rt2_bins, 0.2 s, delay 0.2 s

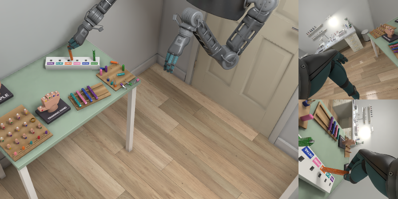R 468 -623 915, 40 -62 -68, 87 48 6, 1, tips 15 35 124, 16 57 126, 7 45 63, -10 43 56. L 460 -3 1138, 0 0 -100, -100 0 0, 96, tips 15 12 123, 21 -106 124, 4 -106 125, -13 -107 122. Base. Camera 1614 468 2301, -58 -29 -76, -51 85 7

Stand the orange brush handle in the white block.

0 128 127 125 126 127 130 255 128 128 128 128 128 128 128 128 128 128 128 128 128 128 128 128 128 128 0 128 128 128 128 128 128 128 128 128 128 128 128 128 128 128
